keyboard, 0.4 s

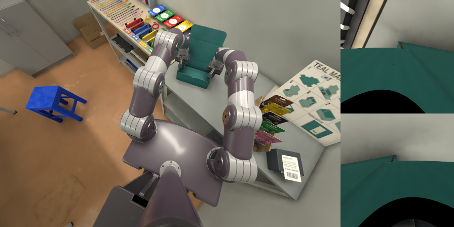R 298 682 562, 7 98 17, 93 0 -38, 14. L 90 681 648, 7 98 16, 92 0 -38, 14. Base. Camera 710, 0 93 36, 100 0 0

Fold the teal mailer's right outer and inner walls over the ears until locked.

R> d4 s46 x3 L> d6 s46 x4
